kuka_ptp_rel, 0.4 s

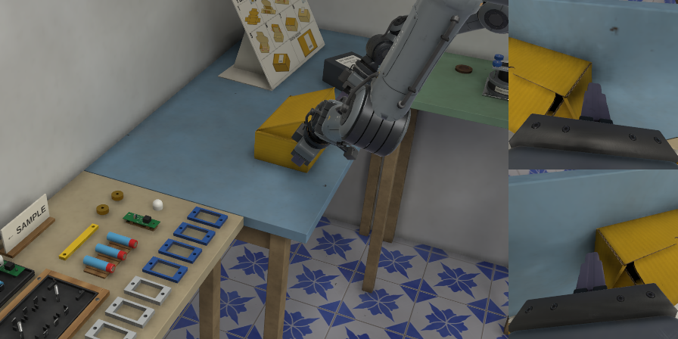R joints 6 21 1 57 -51 -23 25, 468 -303 50, 38 43 -82, -31 89 32, 0. L joints 16 14 -66 71 1 -35 73, 427 -26 52, 48 -32 -82, 5 94 -34, 0. Torso joints 724. Base. Camera -173 1222 913, 42 -73 -54, -85 -52 4

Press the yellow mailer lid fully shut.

R: PTP_REL {A1 -1.37, A2 -1.12, A3 -0.35, A4 2.33, A5 1.15, A6 -1.10, A7 0.87}
L: PTP_REL {A1 0.66, A2 -2.49, A3 -0.41, A4 -2.75, A5 0.78, A6 0.05, A7 -0.69}
